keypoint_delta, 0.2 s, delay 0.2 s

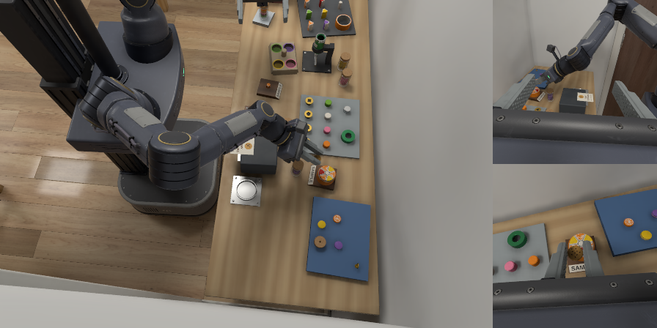R 186 918 398, 76 60 -24, -30 0 -95, 22. L 33 724 726, 0 7 -100, -100 2 0, 110. Base. Camera 1033, -2 92 38, 100 2 0

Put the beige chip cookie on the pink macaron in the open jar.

R440501583499500510507500517 L500500500
